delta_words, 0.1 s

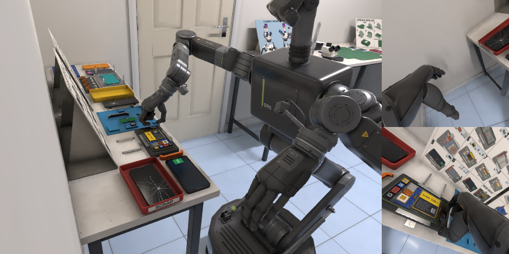R -119 511 910, 0 100 0, -92 0 -40, 11, tips 17 28 106, 18 65 108, 7 44 74, -10 40 66, -22 39 60. L 179 403 403, 0 100 0, 86 0 52, 96, tips 15 12 123, 21 -106 124, 4 -106 125, -13 -107 122, -28 -104 102. Base. Camera 1341, 3 49 87, 100 -6 0

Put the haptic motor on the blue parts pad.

R down 10 tipaway 0 close 1t500500500i500500500m500500500r500500500l500499500 L right 0 B500500500
